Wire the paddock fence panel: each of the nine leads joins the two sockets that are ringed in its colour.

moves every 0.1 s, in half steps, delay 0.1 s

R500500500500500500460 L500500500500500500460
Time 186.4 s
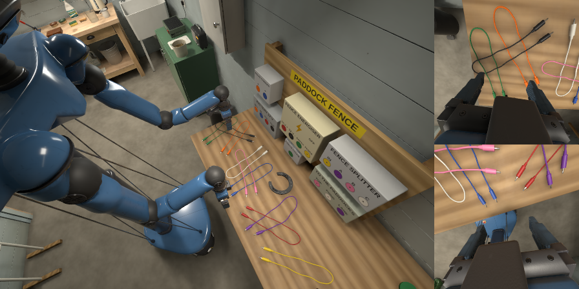C556 R473727325500600500530500405094e401693300 L480727435500600500530500405094e404683413

R500494504500500496460 L498498499500494496460
R499486511502500492460 L498494499499486488460
R496476521503498486500 L494488495498474477500
R494468533504496479460 L487480491498460465461
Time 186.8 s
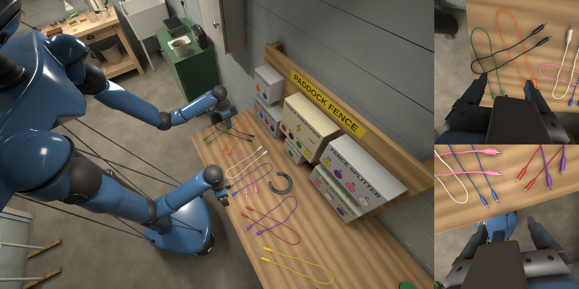C556 R473725327505600501530499405081e400693300 L480726435506600500537498407074e402684413

R493460548506492476460 L477474484492446458500
R492456561506490474500 L468470475484440456500
R491458571508488475500 L459470466477438457500
R489462580511486479500 L449472459469438460500
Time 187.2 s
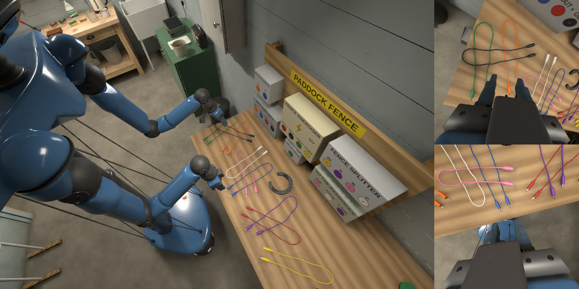C556 R471716338523597505536497407034e396694299 L474720431536593501567475430043e384691408

R489468584509484482500 L440474449462438465500
R490472589508484484500 L434474444455440468500
R490478589510486485500 L429478441448442474500
R488484586511490488500 L425480440444446478500
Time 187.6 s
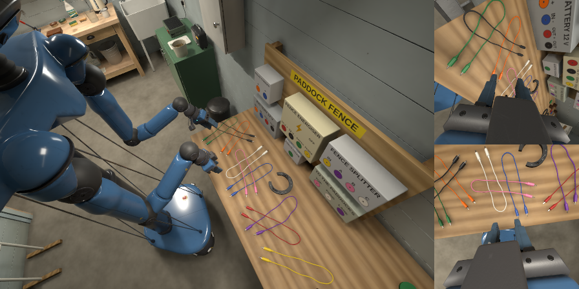C556 R469709357535593515546497411034e397694300 L460714420560580498578441478043e357694399

R487488579510492489500 L426484438441448483500
R489490571509492491500 L428486439438448489500
R492496556506496492500 L432490443437450492500
R494500542505498494500 L437494448435452496500
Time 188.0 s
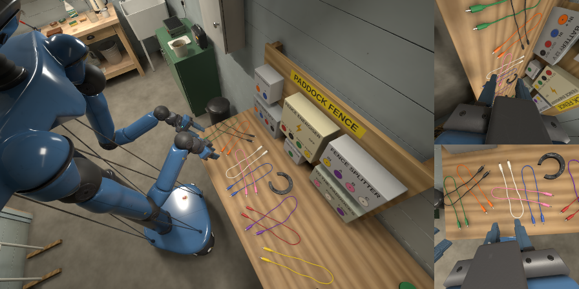C556 R466707373541588523551499414034e399693304 L444711406571570490568437537043e330687392

R496502525505498496500 L445496454433452500500
L455498461432454501500
L464504470435454500500
L473506477438456502500
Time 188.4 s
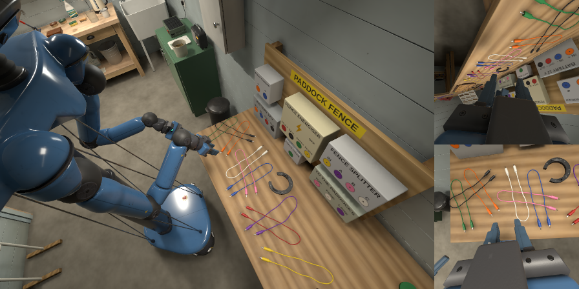C556 R466707378543587525551500414034e400693305 L432710396577562483541472587043e309676389

R500500500 L485506486450464501500
L492506494466474501500
L496504498479486501500
hold
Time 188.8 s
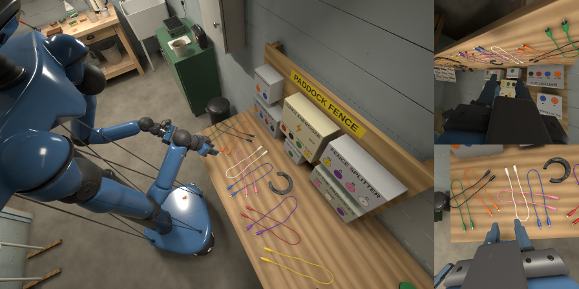C556 R466707378543587526551500414034e400693305 L430712394580558483523498597043e305672390

hold
hold
B503496503
B511486511
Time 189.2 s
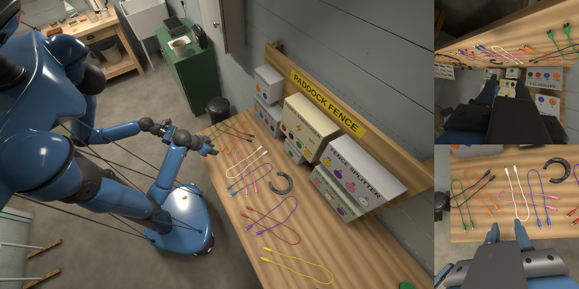C556 R466707378543587526551500414034e400693305 L430711394580557482522500598043e305672389

B521474520
B530465527
B534460531
B533460530
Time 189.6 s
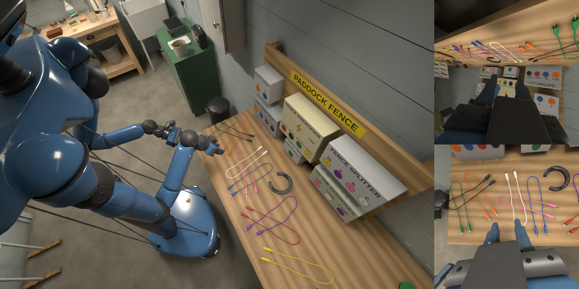C556 R475707377542586528557499418034e412693300 L438711391581557487515500599043e313672379

B528467526
B519478518
B507491508
hold
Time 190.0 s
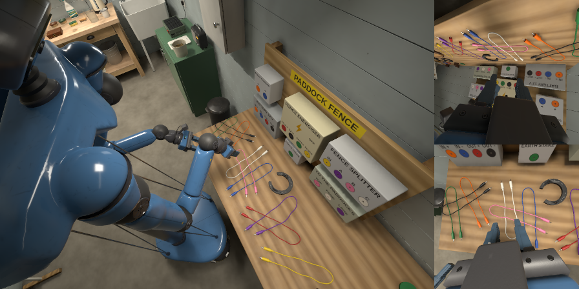C556 R490708375538587531562501422034e432693295 L452712386581558493509499600043e327672366

hold
hold
hold
hold
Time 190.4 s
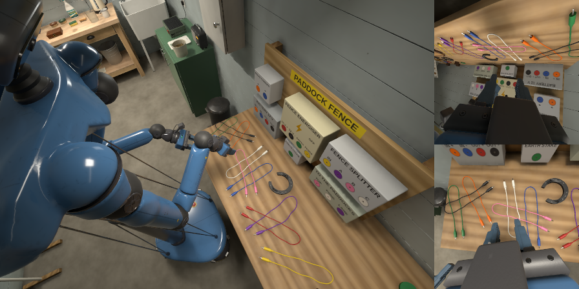C556 R486707376540586531562499422034e431693295 L448711388582557493509500600043e326672365

hold
hold
hold
hold
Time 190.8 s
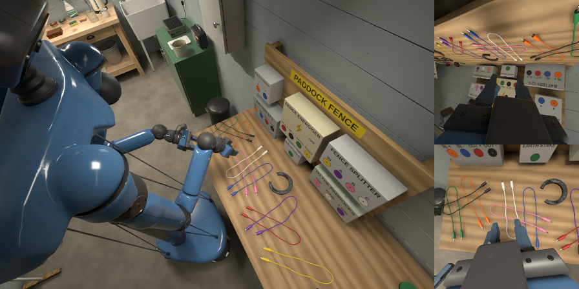C556 R488708375539587531562500422034e432693294 L451712387582557493509500600043e327672365

R510504507504500497500
R531512514507500495500
R559524525510500494500
R580532536511502492500
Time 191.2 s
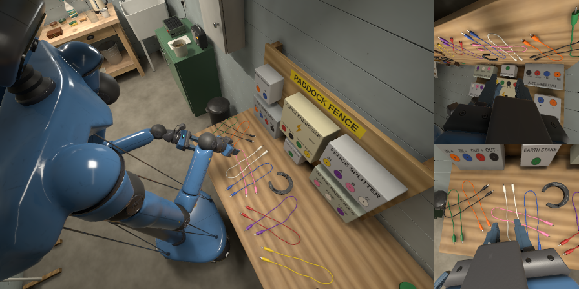C556 R494710379542584535562501422034e433693295 L450711387582557493509500600043e326672365

R590542544
R594548548502504496500
R591554546
R585558541498504499500
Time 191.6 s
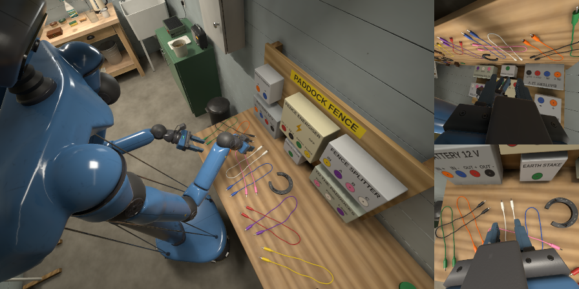C556 R512719388545582536561502420034e439692302 L450711387582557493509500600043e326672365

R575562534496502503500
R564564528495502504500
R549568523495500506500
R534566517495498506500
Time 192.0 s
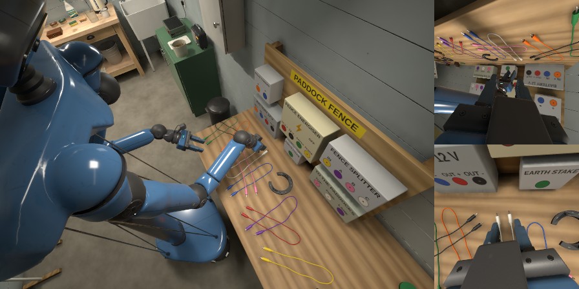C556 R527733395543584533559501419034e449687313 L450711387582557493509500600043e326672365

R520552510495498504500
R509534505496500503500
R502516501
R498504499499500502500
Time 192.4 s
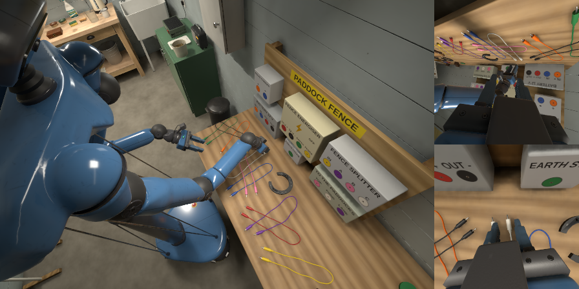C556 R531743397541586530560500420034e455683319 L450712387582557493509500600043e326672365

hold
hold
R503512499501498498500
R504524500
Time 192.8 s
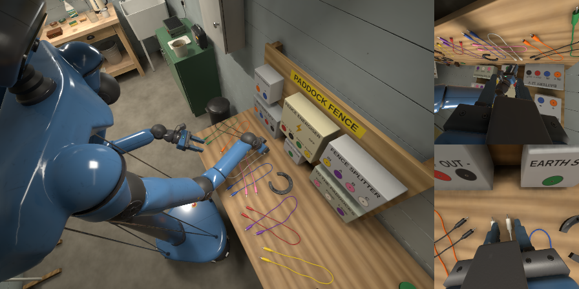C556 R531744397540586530560500420034e456683319 L450711387582557493509500600043e326672365

R504538500
R504544500
R503540499500498500500
R501528498499498502466
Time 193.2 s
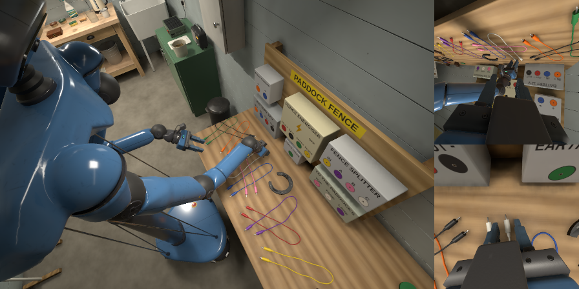C556 R532752397540586531561500421034e457682320 L450711387582557493509500600043e326672365

hold
R500502500
hold
R499500502
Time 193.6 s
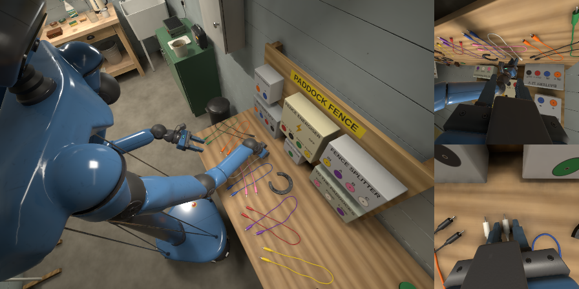C556 R532755396539587531561500421020e458681321 L450711387582557493509500600043e327672365

hold
hold
R496492498501500498500
R493482496503500495500
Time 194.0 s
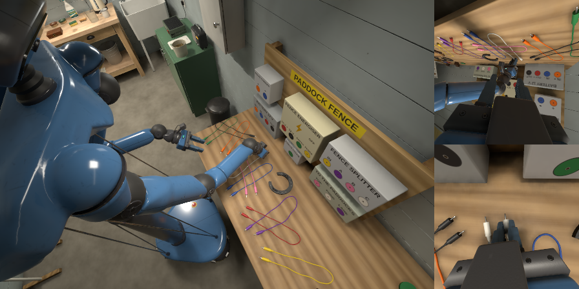C556 R532755397540587531561500421012e458681321 L450711387582557493509500600043e326672365

R486468493507498490500
R478456486511498488500
R467442481516498486500
R460430477520496483500
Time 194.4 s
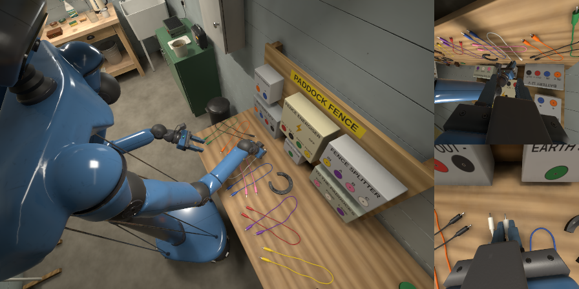C556 R528747395545581537562500422012e452686315 L450712387582557493509500600043e327672365

R455422475521494481500
R451418473523492480500
R449412472526490480500
R448406474527490478500
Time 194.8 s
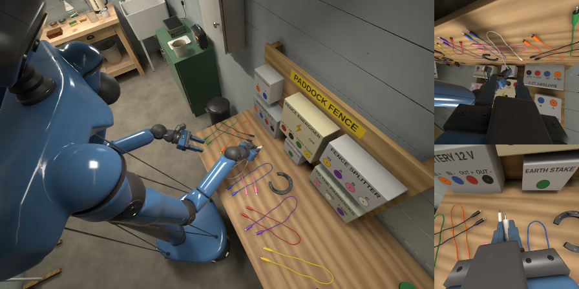C556 R518730389553567551566505425012e438692299 L450711387582557493509500600043e327672365

R453400478530490477500
R457394483531490475500
R463390488531490475500
R469386495533488474500
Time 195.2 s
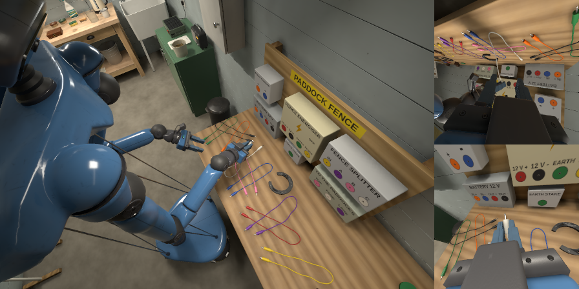C556 R507704384559541569574508433012e423693281 L450711387582557493509500600043e327672365

R480386503533488474500
R494386512533488474500
R509388522533490474500
R520390531531490473500
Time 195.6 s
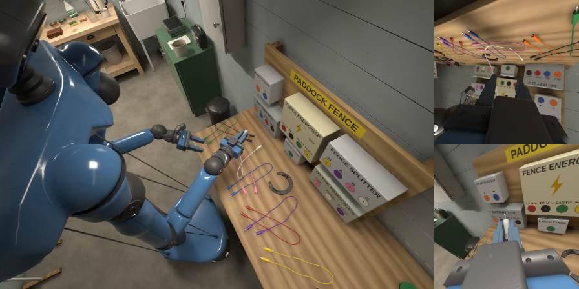C556 R505680386557511581581509442012e421693279 L450711387582557493509500600043e326672365

R528394537531490475500
R533398537530490477500
R536404536527490478500
R536410534526492480500
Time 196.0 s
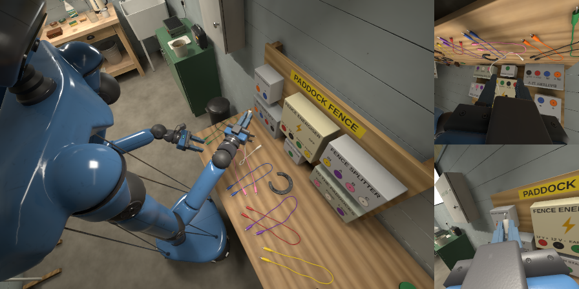C556 R511660393552486585586507449012e428694287 L450711387582557493509500600043e326672365

R536418532525492481500
R536424532522494482500
R536428530520494483500
R535432529519494485500 L502500501
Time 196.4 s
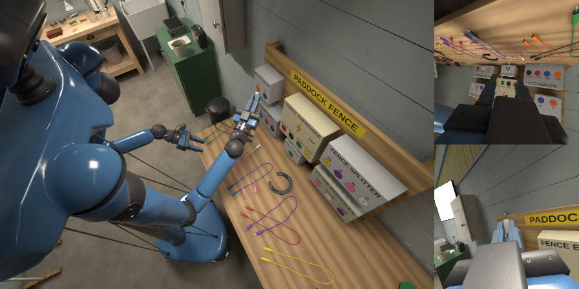C556 R520640401543462582589503455012e442692301 L450711387582557493509500600043e326672365

R528430523515494488500 L511504505501500498500
R524424519513496488500 L521510511
R516420513508498493500 L537520519502498496500
R507418508505498496500 L553528527501498494500
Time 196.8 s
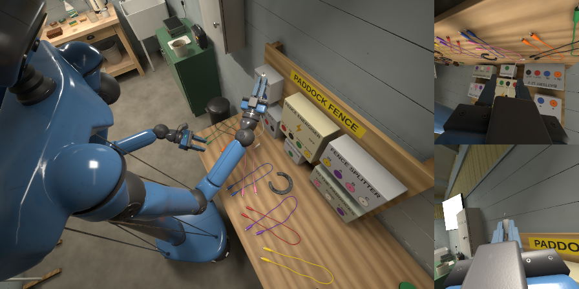C556 R525626405537452579591500458012e450688308 L453713389582556494508499600043e329674365

R501412503 L570536535501498494500
R500408500 L578540540503496495500
R500408500 L583544540
R500416500 L581544539
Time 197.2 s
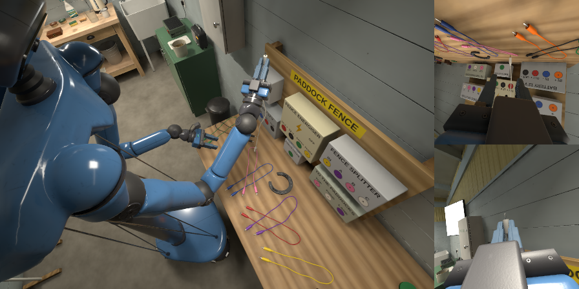C556 R526607406535450579591499459012e457684314 L469722397585553496506497600043e343683369

R501444498502500501500 L581546539
R501478498 L580548536
R498518499 L580550532498500504500
R498552499 L579550526497500505500
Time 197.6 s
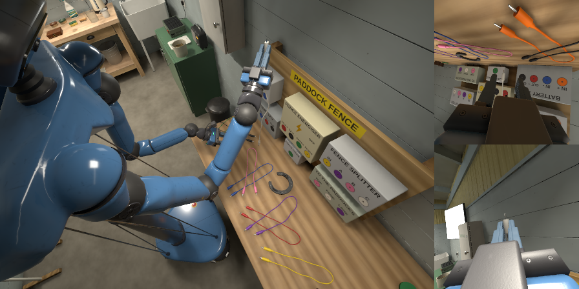C556 R526597406536450579591500458012e462681319 L487732405585553496506498600043e362691376

R498568499 L570548522499502506500
R501566498 L557542516499502506500
R501550498 L540530509499502506500
R499532497 L525520504
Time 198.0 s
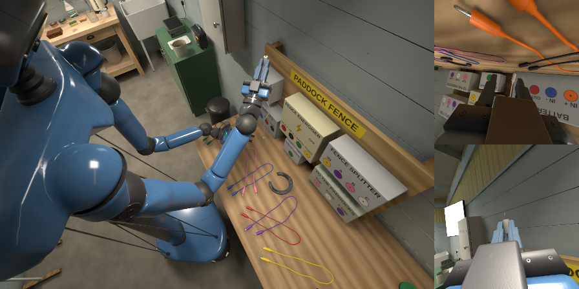C556 R526611406536450579591500458012e457684314 L502742410582556494508500600043e379694383

R498516499
L500502500
hold
R498498499499500502500
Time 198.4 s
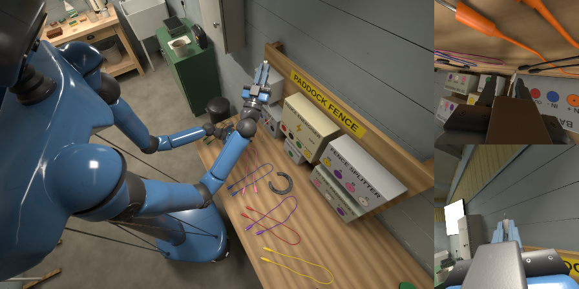C556 R526615406536450579591500458012e455686313 L504744410582557494508500600043e383694385

hold
hold
hold
hold
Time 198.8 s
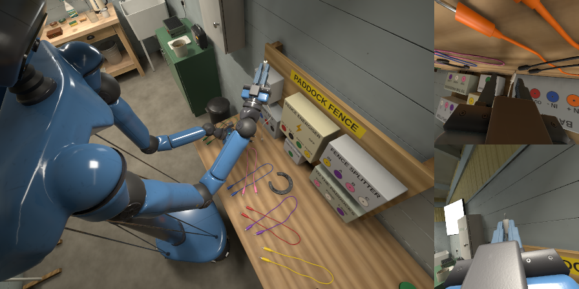C556 R526614406536450579591500458012e455686312 L504744410582557494508500600043e383694385

L508500502504502497500
L516502504507502495500
L529506508509502491500
L541510512512500490500
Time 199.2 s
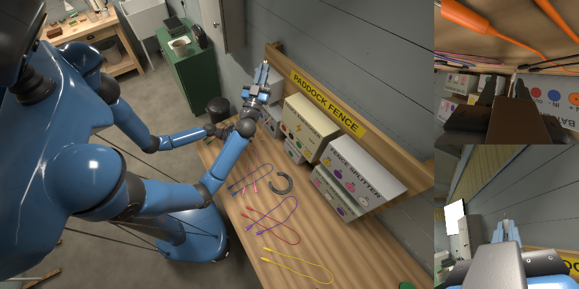C556 R526614406536450579591500458012e455686312 L506745411583555495509496600043e384694385

L549512514513500493500
L552512513512500495500
L550510512509500496500
L548510511508500497500
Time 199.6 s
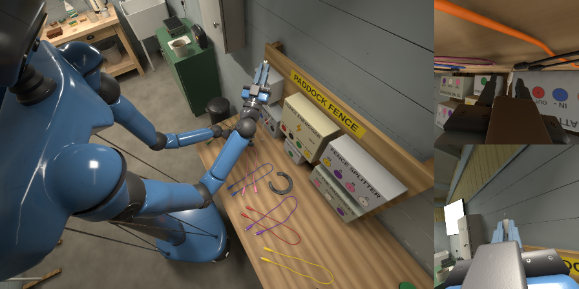C556 R526614406536450579591500458012e455686312 L517747413586551499509487599043e393693388

L549508509510500498500
L546506507511500496500
L534504504510500498500
L521502502507500499460
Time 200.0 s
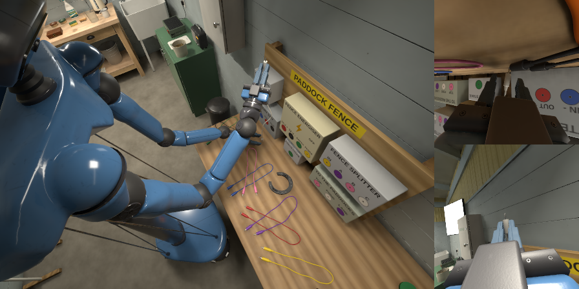C556 R526614406536450579591500458012e455686312 L527749416587549503508479598043e405691392

L511500501503500499460
L502500501500500500460
hold
L498498499
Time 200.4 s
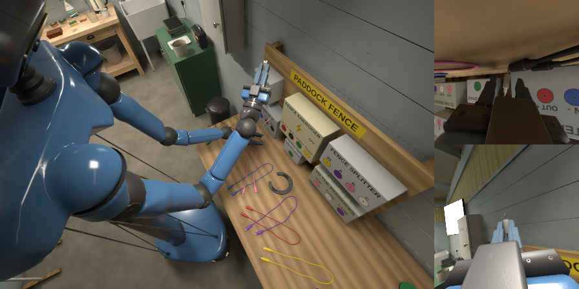C556 R526614406536450579591500458012e455686312 L530750416587549504508477597036e408690392

L500498500500500500472
hold
L500500500
R500502500 L498498499501502498500
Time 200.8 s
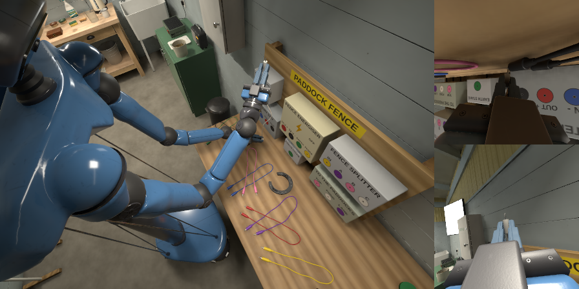C556 R526614406536450579591500458012e455686312 L530749416587549504508477597011e408690392

R495512502496496503500 L496488498504504497500
R487524503491492504500 L494476499509506496500
R481542502485486508500 L486458497516512495500
R476558499478482513500 L475442492526522493500
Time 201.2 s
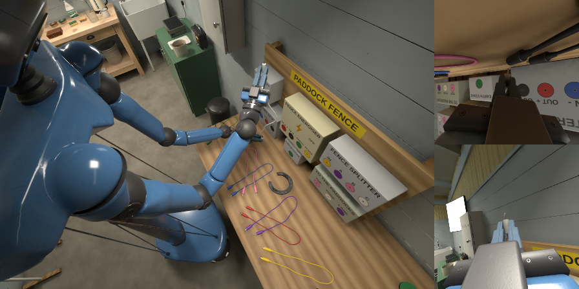C556 R524618406534455583593501462012e454686311 L529746416588547503512473595011e406690392

R473576495472480519500 L461426485539534493500
R471594492468480524500 L447416475550542494500
R468608484462480530500 L435416465559548494500
R469618473459484537500 L426420456565554495500
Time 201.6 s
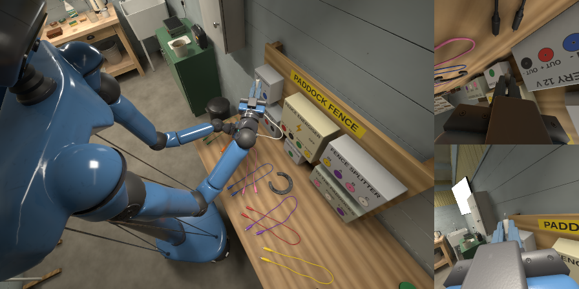C556 R518637405526479594597509475012e450689306 L519730412590544493533444576011e394693389

R472622463457490541500 L422426451566558498500
R473620455457494541500 L421432448566558498500
R474616446458498544500 L423438448564560497500
R473612439458504544500 L427444449564562497500
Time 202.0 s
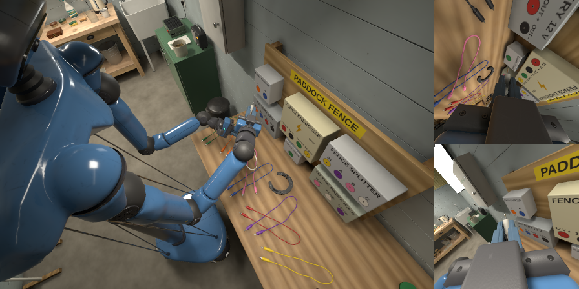C556 R511667394519522596591534474012e443692297 L500712399583550477554417512011e378694383

R471606434458508544500 L436452454564562497500
R472600427460510543500 L447460459563564496500
R472588427464514540500 L463470468560566497500
R473576430466516536500 L478478477555564499500
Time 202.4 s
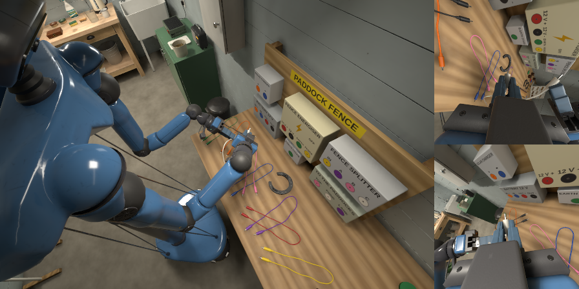C556 R506686380514551585576549458012e438693293 L488704392573560468545422456011e375693381

R474560437470514532500 L491484487545558500500
R477548448476512526500 L500488496538548501500
R484532461482510518500 L504494500527536500500
R489522474487506512500 L504496500516524499500
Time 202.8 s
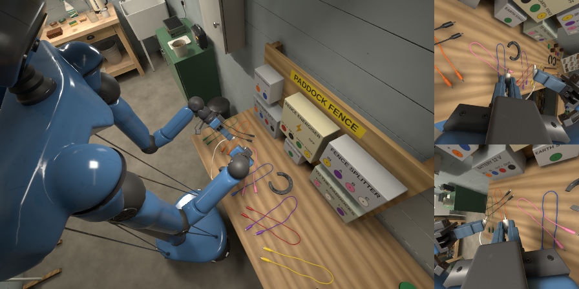C556 R500699366509571570558553438012e433693290 L487701389558572462517444419011e386694386

R491510487495504506500 L502498501
L502498501502502501500
R500498500500500500500
hold
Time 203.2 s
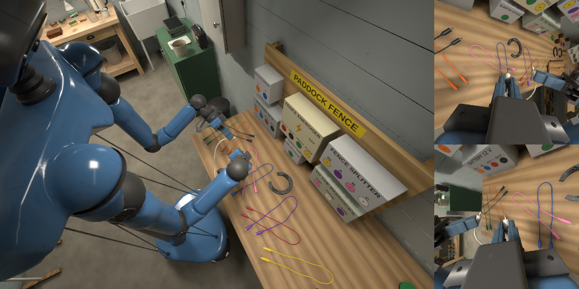C556 R499701365508573568556553436012e432694289 L487700389556573462513447416011e388693386

hold
R500500500
hold
hold
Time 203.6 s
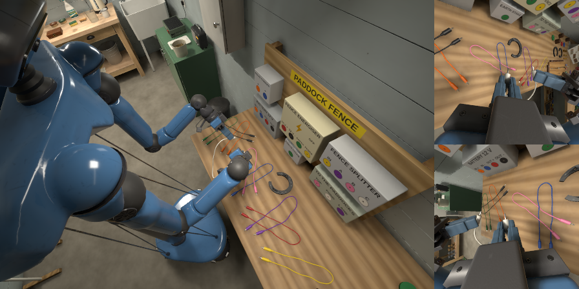C556 R499701365508573568556553436012e433694289 L488700389556573462513447416011e388693387

hold
hold
B500499500
B500495500
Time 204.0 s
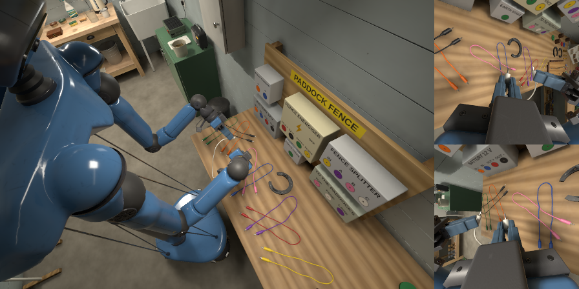C556 R499701365508573568556553436012e432694289 L487700389556573462513447417011e388693386

B500488500
B500480500
B500472500
B500465501
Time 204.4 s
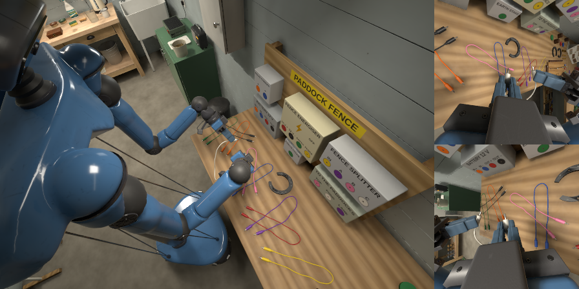C556 R502701360508573567556553436012e434694285 L490700385556573462513446417011e390693382

B500458501
B500453501
B500449501
L501500498 B500447501
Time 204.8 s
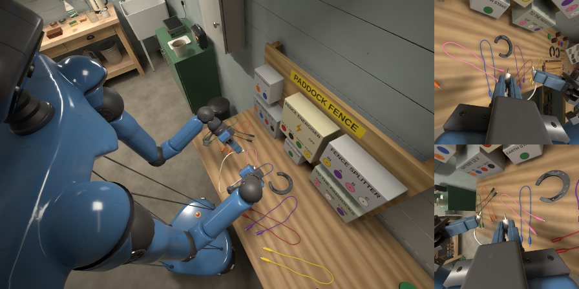C556 R510701342508573568556553436012e442694269 L498700367556573462514447417011e397693366

B500444501
B500443501
B500442501
B500444501
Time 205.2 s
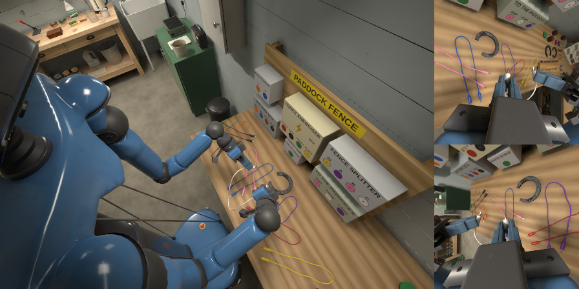C556 R520701320508573568556553436012e453694247 L508700345556573462514447417011e407693344

B500446501
B500449500
B500453500
B500459501
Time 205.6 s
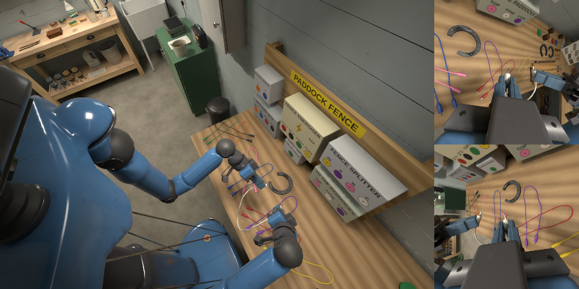C556 R531701299508573568556553437012e463694226 L519700323556574463514447417011e418693322

B500465501
B500471501
B500479500
B500487500
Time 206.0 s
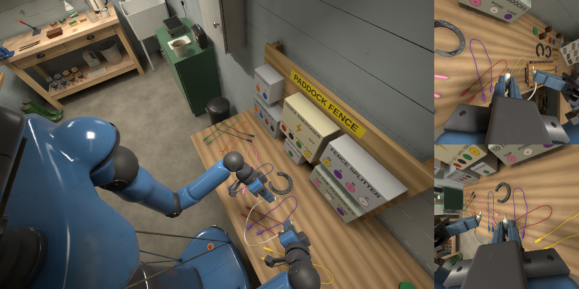C556 R537701286507573568556553437012e470694211 L525700310557574463514447417011e424693308

B500494500
hold
hold
hold
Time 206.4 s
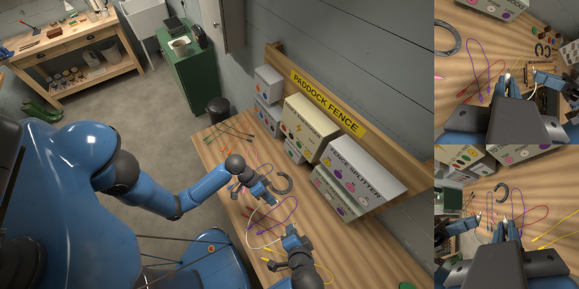C556 R538701284507573568556553437012e472694208 L526700308557573463514447417011e426693305

hold
hold
R513502493497502496500 L510508498501494498500
R527504491495506493500 L521518499504490497500
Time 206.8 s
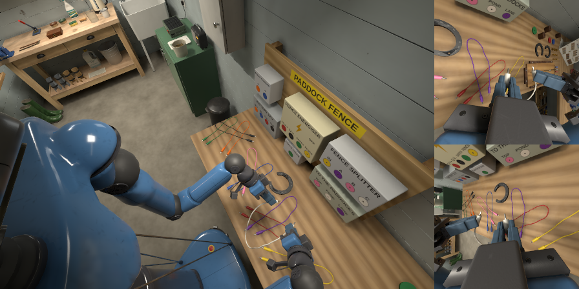C556 R539701284509574567557552436012e472694208 L526701309558573464515447417011e426694305

R545506487492510489500 L539534502506484496500
R564510481488514487500 L557550507507480495500
R582512476486516488500 L577568508508480497500
R594514474486518488500 L591578506509482500500
